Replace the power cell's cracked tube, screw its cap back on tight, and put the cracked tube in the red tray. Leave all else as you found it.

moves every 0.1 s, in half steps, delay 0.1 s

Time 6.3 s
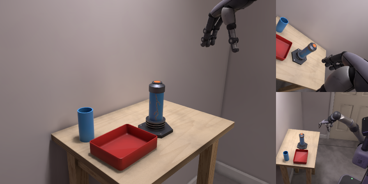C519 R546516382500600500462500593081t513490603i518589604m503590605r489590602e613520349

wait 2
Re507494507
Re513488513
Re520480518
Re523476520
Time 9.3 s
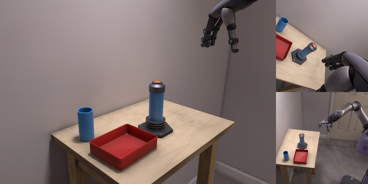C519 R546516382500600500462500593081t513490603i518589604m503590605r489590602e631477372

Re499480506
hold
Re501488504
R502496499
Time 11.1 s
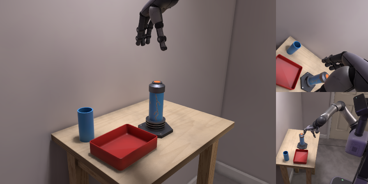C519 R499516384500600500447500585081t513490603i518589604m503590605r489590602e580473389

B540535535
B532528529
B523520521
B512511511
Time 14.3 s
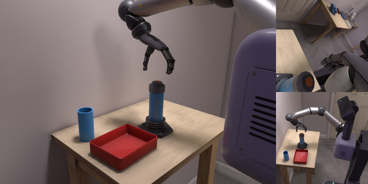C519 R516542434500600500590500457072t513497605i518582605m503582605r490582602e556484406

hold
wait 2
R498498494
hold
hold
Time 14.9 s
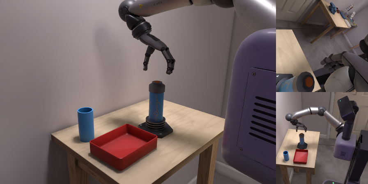C519 R516542434500600500591500458072t513497605i518582605m503582605r490582602e556484405

hold
hold
R502502496500530500500t500504501i500497501m500499500r500497500
R504508495500562500500t501518501i500489501m500495500
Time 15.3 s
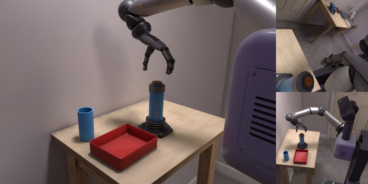C519 R516542434500600500589500455072t513497605i518581605m503582605r490582602e556484406

R506514494500596500500t500506501i500496501m500498500
R506518494500612500500t501520499i500489500m500494500e546526536
R506518491499622498500t499492499i500504499m500501500e577536549
R506518491499626498500m500501500e603544556
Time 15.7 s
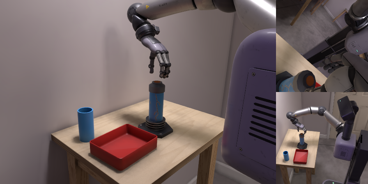C519 R517545433500600501546501411049t513513606i518572606m503577605r490579602e563489411

R504516492499626498500m500502500e621550551
R503516493500626500500t500494499e632554541
R500516493500626500500e628542525
R498516494501628502500e624522505
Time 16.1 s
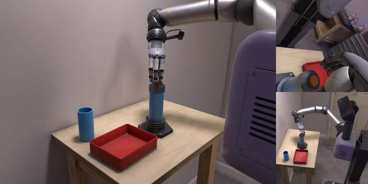C519 R518548432501600500472500404066t512500605i518578605m503579605r490579602e584497419

R497514492501626502500
R497516492501626502500
R496518493501626502500
R494518494499626503500
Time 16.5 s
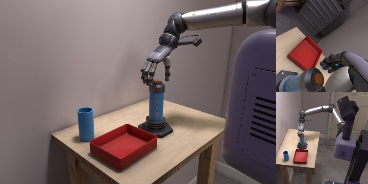C519 R517552432501600501414501450066t512500604i518578605m503579605r490579602e602496416

R494518494499626503500e534426450
R492516491499622503500e478372428
R493514493498606501500e418338403
R497508499501586502500e382348394
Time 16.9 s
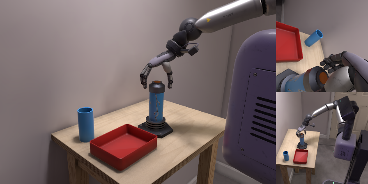C519 R516555430500600499402501519066t512500604i518578605m503579605r490579602e600478405

R502504506503556501500e406404418
hold
hold
hold
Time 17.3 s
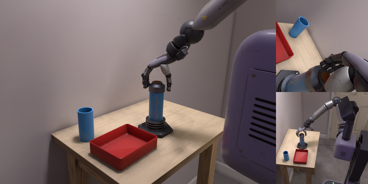C519 R516556431500600500409500542066t512500604i518578605m503579605r490579602e589466395

hold
hold
hold
hold
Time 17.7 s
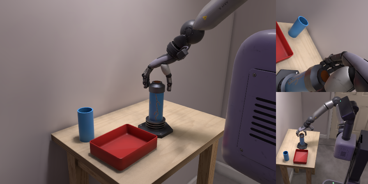C519 R516556431500600500409500542066t512500604i518578605m503579605r490579602e589466395

R498500497
hold
hold
hold
hold
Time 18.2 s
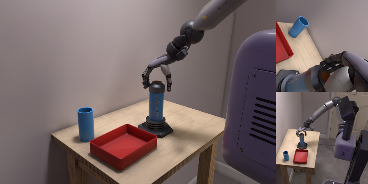C519 R516556431500600500409500542066t512500604i518578605m503579605r490579602e588465394

Rt500504500i500495500m500496500r500496500
Rt500512500i500487500m500488500r500488500
R497498499t500512500m500488500r500488500
Rt500511500i500488500m500488500r500488500
Rt500499500i500499500m500500499r500495500
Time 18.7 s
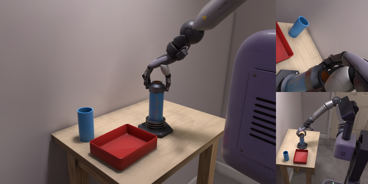C519 R516556431500600500409500542049t512509605i518569605m503570606r490569602e588466395

Rt501510499i500495499m500498499
Rt501522497i499490499m500496499
Rt502529494i499485498m500492499r500496499
R501498497500496500500i499485498
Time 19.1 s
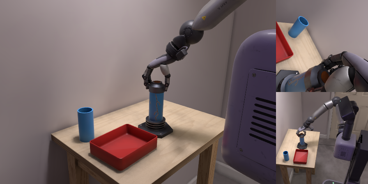C519 R516556431500600500409500542046t513511605i518569605m503570605r489566602e588466395

R499498498500480500500t502528493i499481497m500488498r500495499
R499498496500458500500
R499498496500428500500t501528493
R502498496500400500500e582630592
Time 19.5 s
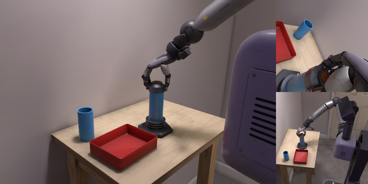C519 R516556431500600500402500522045t513511605i517567605m502569605r489564602e597474402

R504498499500378500500
R504498499500364500500e498620572
R506496501498358501500
R503496501498356501500e419568545
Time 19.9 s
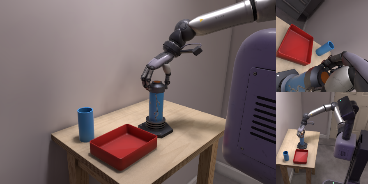C519 R517556432501600501415501448045t514511605i517567605m502569605r489564602e600495416

R503496501498354501500t499529493i500483497m501490498
R501498502498354501500
R500498500500354500500
R498498501500354500500
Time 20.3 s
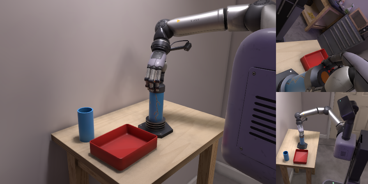C519 R517556432500600500485500401045t513511605i518567605m503569605r489564602e581501420

R497498499500354500500
R497496499502354499500
R496496498502354499500e424470469
R495496496502354499500e435438454
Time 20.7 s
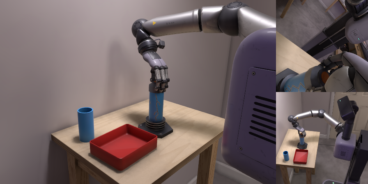C519 R517556433499600499566500425045t513511605i518567605m503569605r489564602e565501417

R495496496502354499500e450414444
R495496496503354501500
R497496495503352501500e505430465
R497496495503352501500t497529493m501490498r501496500
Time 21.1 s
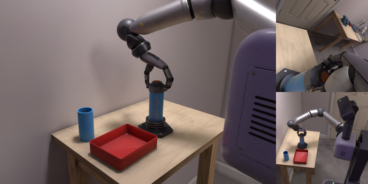C519 R516556433499600499600501502045t514511605i519567605m503569605r489564602e559489410

R497494495502352499500
R497494492503354501500
R497494492503354501500
R499494491501354502500
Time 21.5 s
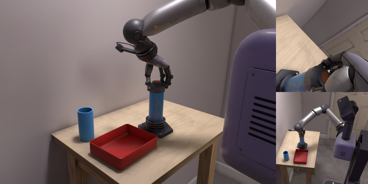C519 R515556433500600499563500578045t513511605i519567605m504569605r489564602e569481409

R502494492501352502500
R502494492501352502500
R503494491501352502500
R503494491501354502500e637556514
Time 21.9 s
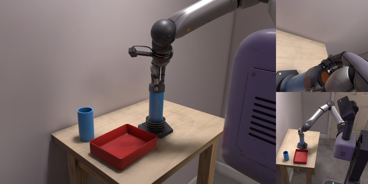C519 R515556432501600500481501598045t512510605i519567605m504569605r489564602e590482411

R504494492501362502500e623568511
R504494492499372503500e599568508
R504494495499388503500
R504494495499406503500
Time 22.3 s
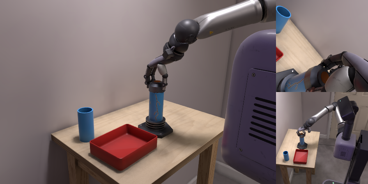C519 R516556432501600499418501557045t512511605i519567605m504569605r489564602e608493412

R502492496502432503500
R501492497501460502500
hold
hold
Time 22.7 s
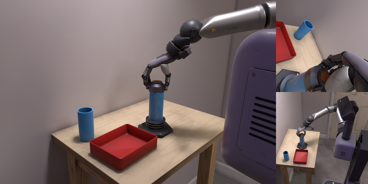C519 R516555431500600500404500529045t512510605i519567605m504569605r489564602e610497413

hold
hold
R501498497500500500500
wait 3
R499498498
hold
Rt500529493i498483497r501495499
hold
Rt500521496i498488498m500493499r501497499
R501496497500504500500t500506500i500496500m500498500r500499500
R501494497501506502500t500499500i501501500m500501500r500501500
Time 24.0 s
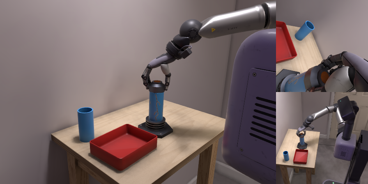C519 R516556431501600500404500529046t513510605i518567605m504569605r490564602e610497413

Rt500498500i501502500m500502500r500502500
R501494497498508501500t499497500i500503500m500503500r500504500
R501494497500522500500t499496500i499504500m500504500r500506500
R498498497500544500500t500492500i499509500m500509500r500511500
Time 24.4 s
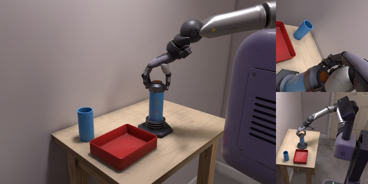C519 R516555432500600500405500533052t513507605i519571606m504572606r490567602e610496413

R495500496500574500500t500494500i498509500m500506500
R495498496500598500500t500497500i499504500m500502500e451454495
R496498501500620500500i499499500
R496498501501634502500
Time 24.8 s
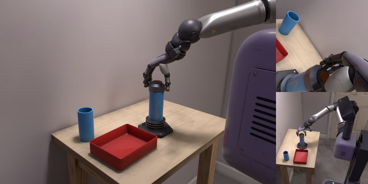C519 R516555431501600499429501570065t512501605i518579606m504578606r490577602e603489412

R495498503503642501500
R497498502503646501500
R497498502502646499500
R500500500500646500500
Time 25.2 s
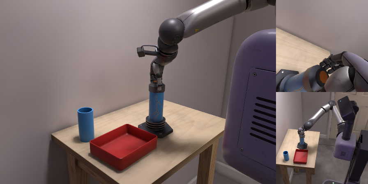C519 R516555433500600500505500600063t512501605i517577606m504577606r490577602e582480410

R500500500500644500500
R502500499500644500500
R502500499499644498500
R503500498499644498500
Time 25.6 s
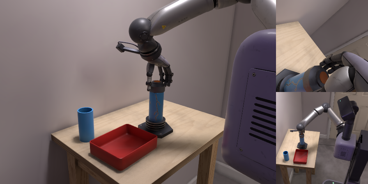C519 R516555433499600500580501560063t512501605i517577606m504577606r490577602e564483408

R503500498499644498500e445536501
R505498497501644497500
R502498496502644499500
R504498495500642500500
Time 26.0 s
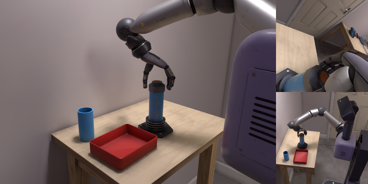C519 R516555433500600500597500477063t512501605i517577606m504577606r490577602e557490410

R505498497500642500500
R505498497500644500500e558522533
R503498493499644498500e591530542
R502498492500644500500e623542547
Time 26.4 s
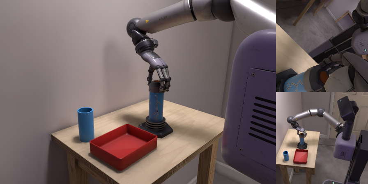C519 R517555433500600501546501411063t512501605i517577606m504577606r490577602e565494415

R503498493500644500500e641546540
R501496494500644500500
R498496494500646500500
R494496492501646502500
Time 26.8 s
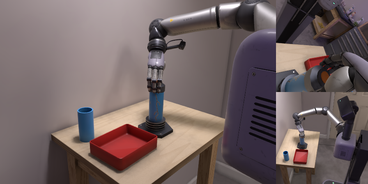C519 R517555432501600500462501407063t512501605i517577606m504577606r490577602e589499419

R494496492501644502500
R494496492502642503500
R494498492502638503500
R492498491499634503500e498380429
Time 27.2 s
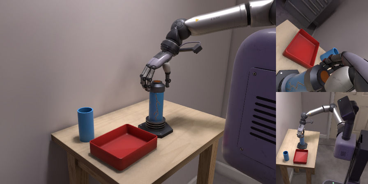C519 R517556432502600501405502469063t512501605i517577606m504577606r490577602e604491413

R492498491498614504500e435346404
R495496496499594503500e391344388
R501496504501562502500
R503496508503532501500
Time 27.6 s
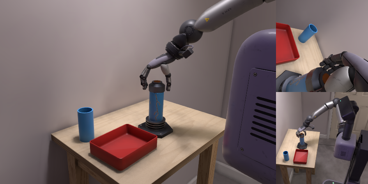C519 R515555430500600499406500534063t512501605i517577606m504577606r490577602e591467397

hold
R503500501
hold
Rt500501500i500499500m499498500r500498500
